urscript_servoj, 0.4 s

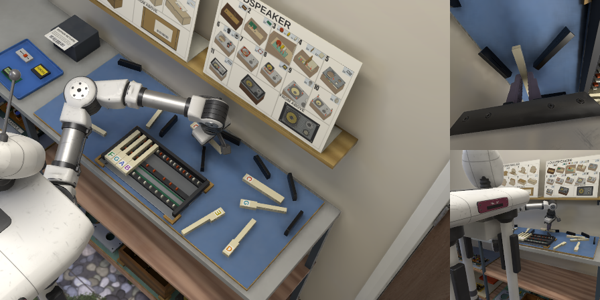R joints -39 109 85 101 89 97 36, 771 -68 60, 25 24 -94, -96 16 -21, 12. Torso joints 447. Base. Camera -78 -715 1480, 48 33 -81, 65 -76 7
servoj([-0.6785, 1.9063, 1.4764, 1.7654, 1.5606, 1.6994, 0.6207])
rq_move(226)
set_torso([0.447])
set_base([0.000, 0.000, 0.0000])

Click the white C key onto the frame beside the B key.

servoj([-0.7775, 1.9440, 1.4155, 1.8181, 1.3258, 1.8273, 0.0321])
rq_move(254)
set_base([0.000, 0.000, -0.0001])
